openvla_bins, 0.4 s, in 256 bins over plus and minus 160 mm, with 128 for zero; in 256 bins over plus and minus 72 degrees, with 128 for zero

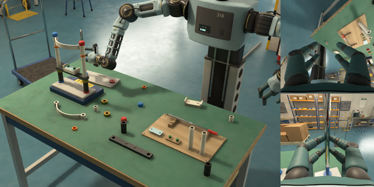R -341 -247 2078, -73 -36 58, 68 -39 62, 10, tips 19 -13 130, 19 13 130, -19 13 131, -19 -13 130. L 523 19 1394, -9 58 81, -97 12 -20, 44, tips 19 30 131, 19 -30 131, -19 -30 131, -19 30 131. Base. Camera 1787, 0 -85 -52

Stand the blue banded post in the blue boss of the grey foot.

133 131 124 128 128 128 68 128 119 129 128 139 129 128 139 129 128 118 129 128 128 128 128 128 128 100 128 128 128 128 128 128 128 128 128 128 128 128 128 128 128
